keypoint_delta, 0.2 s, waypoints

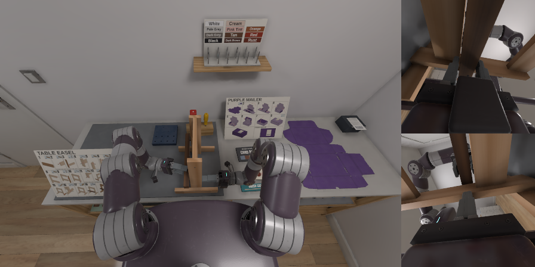R 18 761 284, -100 0 -2, 0 100 0, 0. L -79 760 328, 98 0 -22, 0 -100 0, 43. Base. Head -1 53. Camera 925, 0 80 60, 100 0 0

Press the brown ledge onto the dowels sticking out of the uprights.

R498500499500500500500500500 L500499499501484500500517501 B500500500
